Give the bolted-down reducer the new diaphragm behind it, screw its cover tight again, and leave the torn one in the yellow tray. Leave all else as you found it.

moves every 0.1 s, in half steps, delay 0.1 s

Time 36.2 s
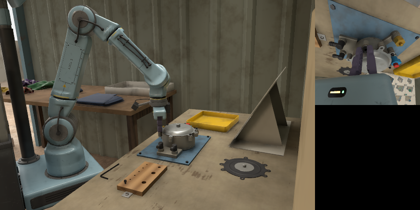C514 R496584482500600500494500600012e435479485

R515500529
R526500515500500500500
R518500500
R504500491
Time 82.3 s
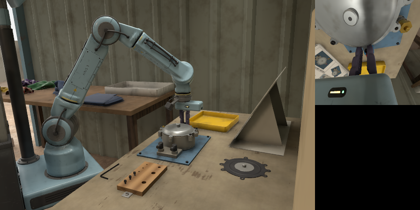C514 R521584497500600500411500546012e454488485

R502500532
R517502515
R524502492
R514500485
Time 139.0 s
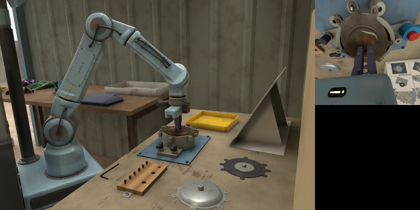C514 R516584483500600500545500589008e450486487

R501500503
hold
R501496503
R501486503
R501478503
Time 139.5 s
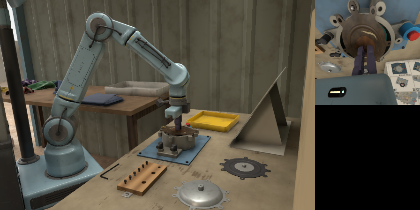C514 R516584483500600500545500589008e450486487

R501474503
R511476514
R524480534500496500500
R542488560498492499500
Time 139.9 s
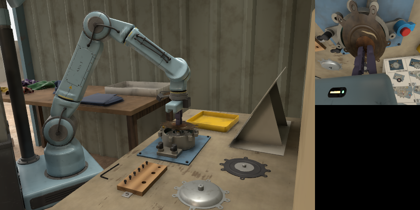C514 R518579486500600501545499589007e448485487

R559494584500490500500
R570500599500490500500
R573502602500488500500
R572504604501488498500
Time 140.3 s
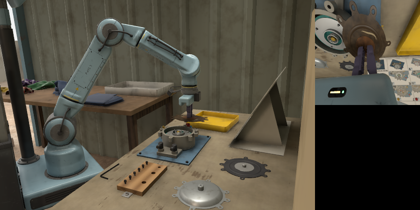C514 R531578504500600500538500593007e456490495

R572514599501488498500
R572522599500488500500
R570528599500490500500
R567530595501490498500
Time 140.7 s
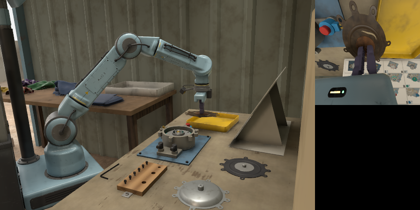C514 R547581526499600500529500596007e470503505

R558528582501490498500
R553524575501492498500
R544524561501494498500
R534522545502494501500
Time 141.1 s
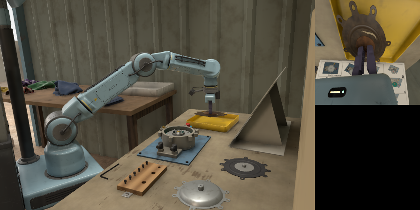C514 R560587544500600500523500597007e482523515

R519512525
R507504508
R500498500501500498500
hold
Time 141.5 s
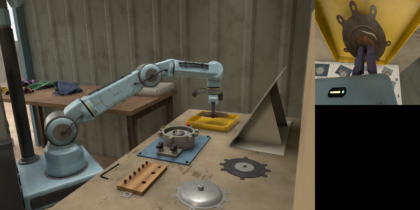C514 R563589549500600501521499598007e487534519

R500500500
R500502500
R500518500498500499500
R497534501
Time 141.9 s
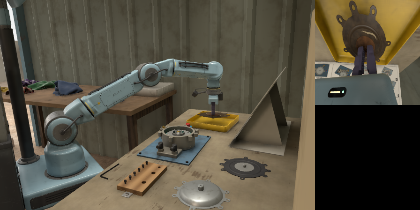C514 R563590549500600501521499598007e487534519

R496542503
R496536503
R497526501
R498516499
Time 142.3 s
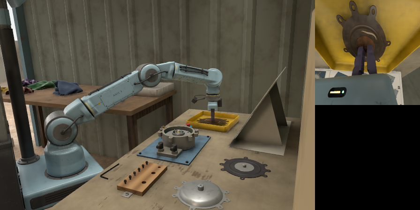C514 R562599549500600500521500598007e487535520

hold
R500502500
hold
hold
R500500500499500502514
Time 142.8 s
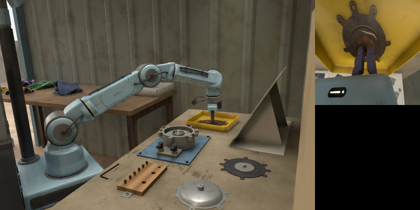C514 R562600549500600500521500598007e487535520

hold
hold
hold
R501500503
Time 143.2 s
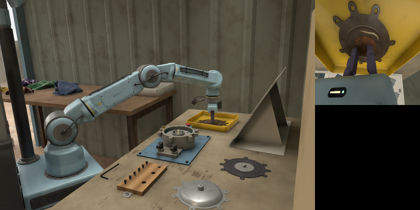C514 R562600549500600500521500598022e488536520

R502500505
R500488504
R496462498
R487442480
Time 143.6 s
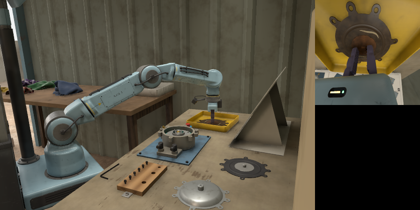C514 R562598550499600500521500598022e488536520

R473440451
R459444424
R450450411500502500500
R445458404
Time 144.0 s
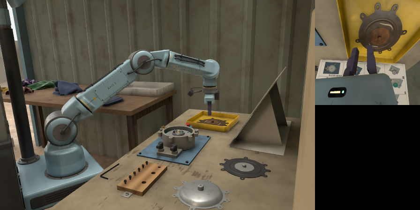C514 R555585538500600500521500598022e481520514

R443468399498504499500
R441478398498506499500
R442490396499508502500
R448498392499508502500e459452442
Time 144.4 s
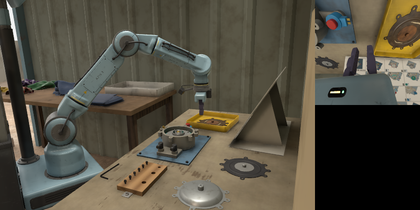C514 R542579516501600500525500597022e468501503

R459500389499506502500
R474500385500506500500
R493502383
R507502381499502502500
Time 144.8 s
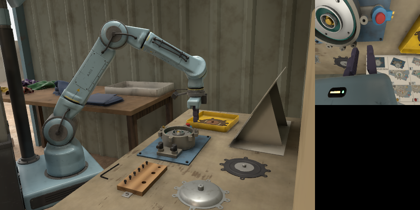C514 R534579491501600500530500596022e461493491

R520504381
R534508385500502500500
R547514394500504500500
R560522400500506500500
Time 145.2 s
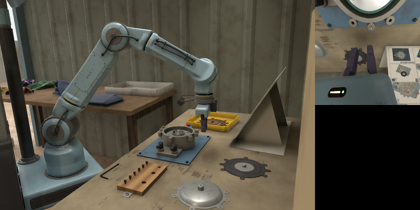C514 R540580465500600500531500595022e465495480

R573530409500508500500
R580534419498508499500
R582536427498508499500
R573536438500508500500
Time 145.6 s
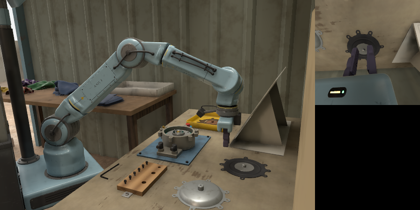C514 R558588444500600499537501593022e483514467

R549540459
R524536483501504498500
R509518495
hold
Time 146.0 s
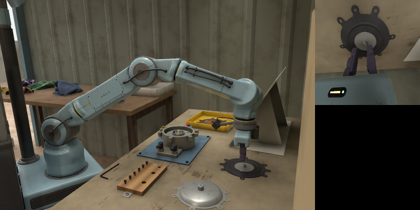C514 R565595438500600500539500592022e489525463

hold
hold
R504512502498498499500
R506526501498496499500
R506532501
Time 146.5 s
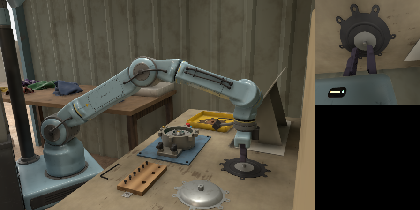C514 R565595438500600499539500592022e489525463

R503528499500500500486
R499516497
R496506494
hold
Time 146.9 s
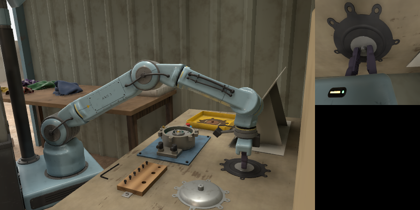C514 R565601438500600499538501592012e491527462

hold
hold
R487480514500500500496
R470460530
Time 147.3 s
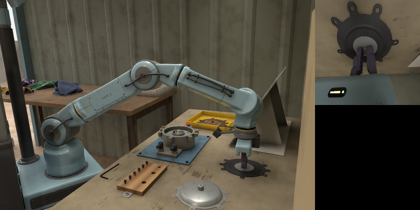C514 R565601437500600499538501592010e491527462

R451442545500502500504
R438438554
R431434564500504500500
R430438566
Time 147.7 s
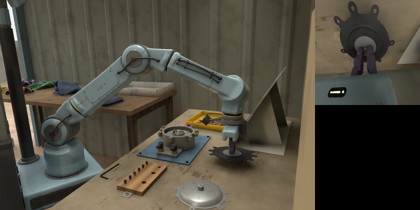C514 R553588448501600499539500592008e477507471

R425452568499502502500
R421468571499504502500
R418484576
R418494578500504500500
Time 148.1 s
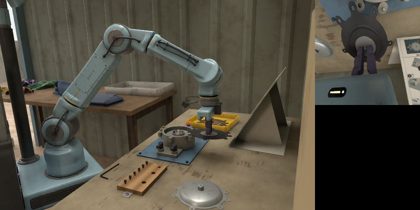C514 R539579462501600499542501591008e465496478

R416498577500504500500
R419498574499504502500
R439502557
R460508536
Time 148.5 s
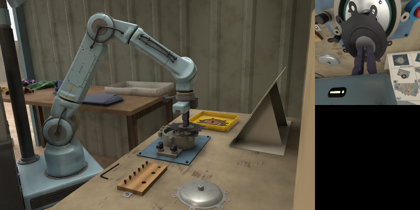C514 R521578479501600498545501590008e450486486

R480506517
hold
hold
hold
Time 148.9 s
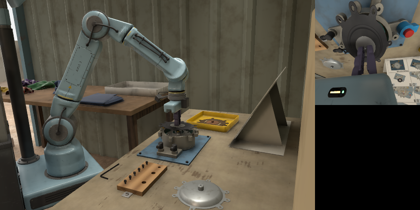C514 R515579484500600498545501589008e447484487

hold
R501504498500502500500
R503508499502502501500
R503510499
R503510499
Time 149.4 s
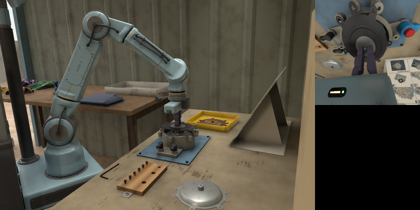C514 R516581484500600499545501589008e448485487

R500510500
R500510500
R500510500
R500512500
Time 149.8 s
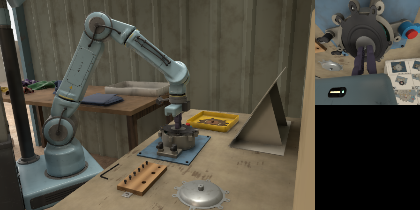C514 R516583483500600499545501589008e449485487

R500510500
R500506500
hold
R500502500502500501500
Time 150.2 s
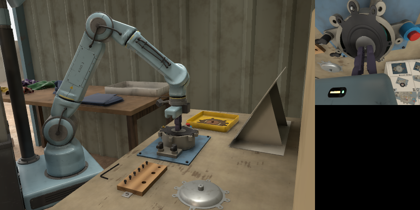C514 R516584483500600499546501589008e450486487

hold
hold
R502502501500500500512
R503502504
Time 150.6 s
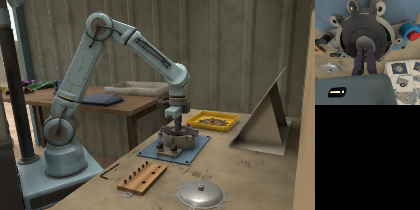C514 R516584483500600500546500589008e450486487

R504502506
R502498505500500500510
R503480495
R504464478
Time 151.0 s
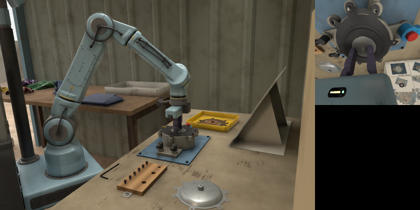C514 R516584484499600500545500589026e450486488

R507472441
R512492408
R514502389
R513506386
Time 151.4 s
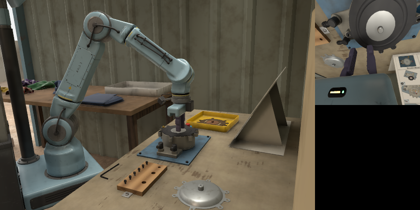C514 R518579469500600500546500589026e450485483

R513512386
R515518387
R516520385
R514520384
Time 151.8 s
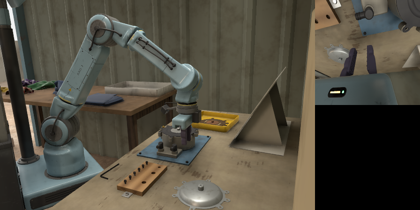C514 R521582444500600500545500589026e456489473

R512520388
R515520387
R514518389
R511520394500502500500
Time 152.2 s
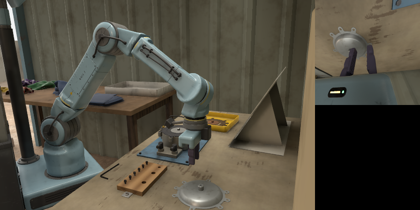C514 R524587419500600500545500589026e463496461

R508524424
R506526456
R503514484
hold
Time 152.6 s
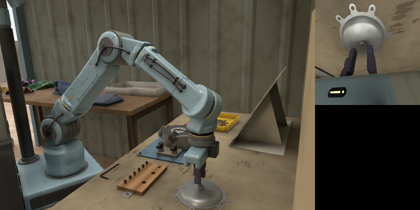C514 R526592405499600501546500589026e468504450

R500500500
hold
R500502500
R502512501
R502522501
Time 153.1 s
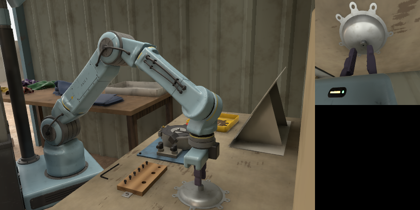C514 R526592405500600500546500589026e469504450

R502526501499498497500
R500522500499498497474
R497514496
R498504495
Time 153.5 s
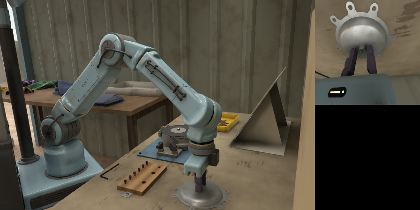C514 R526598404501600500545500589016e470506449

hold
hold
R500500500
hold
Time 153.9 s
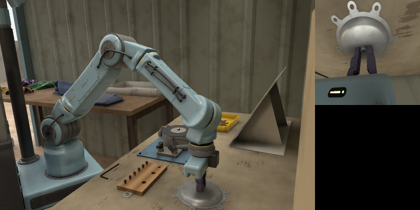C514 R526598404501600500545500589015e470506449

hold
R497484521
R494466544
R490452571
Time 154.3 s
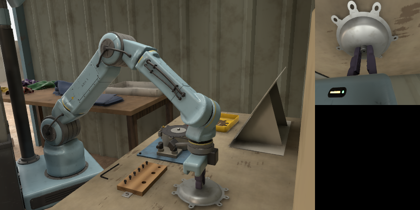C514 R525595407501600500545500589015e469505450

R488448588
R488444599
R488444599
R488450601
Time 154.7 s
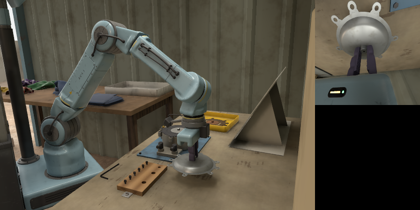C514 R523584426501600500546500589015e462495462

R488458603
R488472607
R486484611
R487494614500500500500
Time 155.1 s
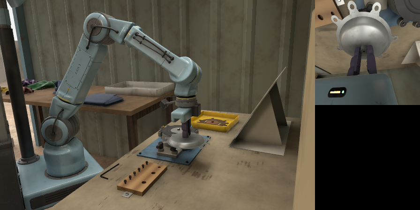C514 R520576453501600499545500589015e451486476

R486498611
R488500612
R489500606e481492526
R491504582e489496519
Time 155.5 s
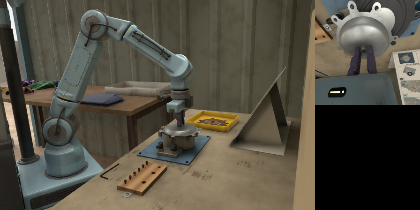C514 R518576474501600499546500589015e447484483

R492506552
R497504525
hold
hold
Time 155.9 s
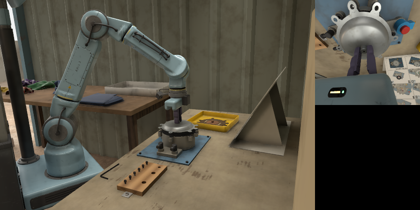C514 R516577484501600499546500589015e446484486

R501500498
R501504498
R501510498
R501512498
R500510500
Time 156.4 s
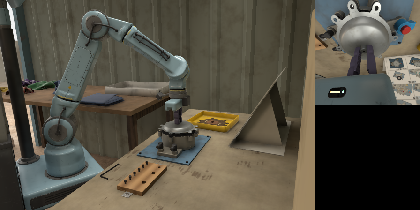C514 R516578484501600499546500589015e446484486

R500510500500498500500
R502510501
R502508501
R502504501
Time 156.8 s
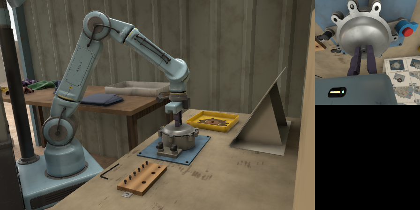C514 R517581484500600500545500589015e448485487

R500500500500500500500
hold
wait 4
R500498500
R499496502
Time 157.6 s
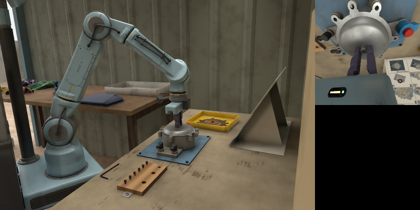C514 R517581484500600500545500589015e448485487

hold
hold
R500500500
R500502500500500500512
hold
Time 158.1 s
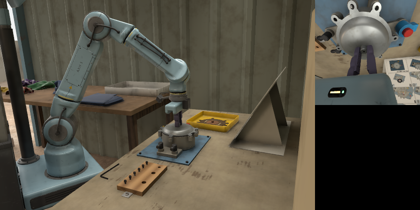C514 R517580484501600500545500589015e448485487

hold
hold
hold
R503500504
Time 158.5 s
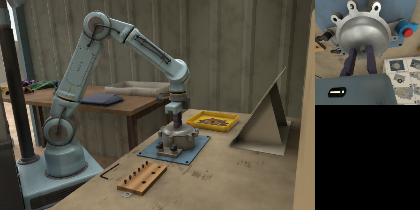C514 R517581484501600500545500589027e448485487

R504498506
R496480498500494500500
R485464481500486500500
R464476451500470500500
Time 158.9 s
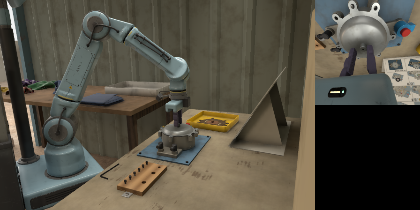C514 R515576483501600500540500591027e445483486

R445502422500452500500
R434518408500442500500
R432524407499440502488
R432528407499440502500
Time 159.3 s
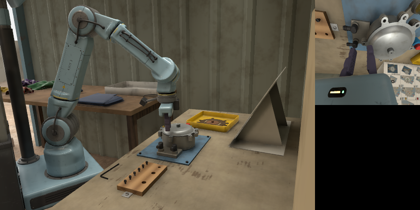C514 R504578467501600500507500600027e438481480

R432532407499442502500
R437542411499444502500
R446552423500450500500
R462552446500466500500
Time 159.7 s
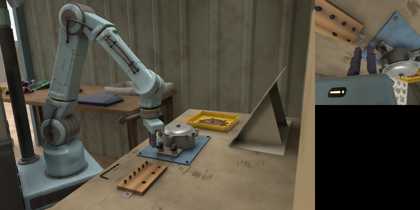C514 R488588446500600500461500592015e435480470

R478542472497482501500
R492524489497492501500
R499508497500498500500
hold
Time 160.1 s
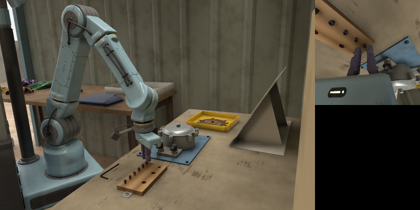C514 R485594442500600500453500588015e438481467

hold
R501506503
R502512501
R502514501
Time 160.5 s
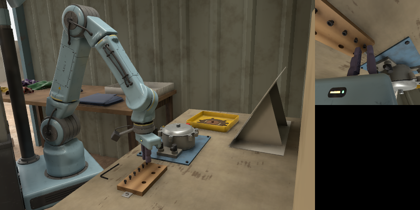C514 R485595442500600500453500588015e438481467

R501510498
R502506496
R502502496500500500485
hold
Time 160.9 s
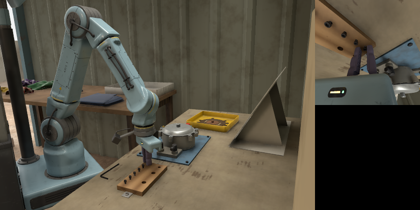C514 R486597442500600500453500588012e441482466

hold
hold
hold
hold
